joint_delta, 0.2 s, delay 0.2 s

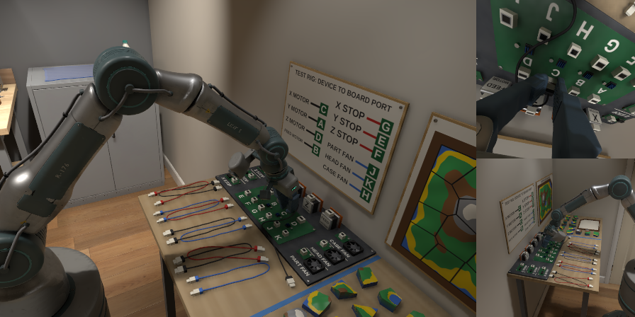R joints -20 34 92 10 32 -19, 661 254 41, 33 21 -92, -53 85 1, 15. Torso joints 70. Base. Camera 431 -500 628, 9 87 -49, 100 -8 5

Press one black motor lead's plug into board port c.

R501516491499508500485 B500500500
